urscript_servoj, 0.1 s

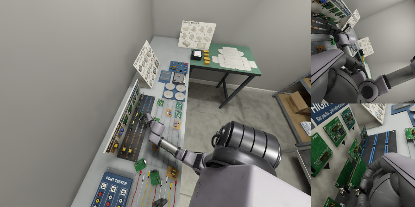R joints -11 -3 96 -27 -34 107, 492 -282 26, 71 40 -58, 35 -92 -20, 2, tips 16 33 109, 22 55 110, 5 45 64, -12 43 56, -28 40 52. L joints -52 23 141 109 -74 12, 66 53 235, -60 -77 22, -75 64 19, 96, tips 15 12 123, 26 -105 124, 5 -106 125, -16 -106 122, -40 -102 103. Torso joints 563. Base. Head -57 57. Camera 198 -59 805, 29 -46 -84, -84 -54 0
servoj([-0.1995, -0.0450, 1.6682, -0.4742, -0.5861, 1.8666]) # right
rq_move(250) # right
set_thumb([0.016, 0.033, 0.109]) # right
set_index([0.022, 0.055, 0.110]) # right
set_middle([0.005, 0.045, 0.064]) # right
set_ring([-0.012, 0.043, 0.056]) # right
set_little([-0.028, 0.040, 0.052]) # right
servoj([-0.8998, 0.4047, 2.4524, 1.8988, -1.2985, 0.2105]) # left
rq_move(0) # left
set_thumb([0.015, 0.012, 0.123]) # left
set_index([0.026, -0.105, 0.124]) # left
set_middle([0.005, -0.106, 0.125]) # left
set_ring([-0.016, -0.106, 0.122]) # left
set_little([-0.040, -0.102, 0.103]) # left
set_torso([0.563])
set_base([0.000, 0.000, 0.0000])
set_head([-0.9992, 0.9986])

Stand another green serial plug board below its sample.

servoj([-0.1999, -0.0455, 1.6684, -0.4752, -0.5863, 1.8669]) # right
set_thumb([0.016, 0.032, 0.109]) # right
set_index([0.022, 0.056, 0.110]) # right
set_ring([-0.012, 0.042, 0.057]) # right
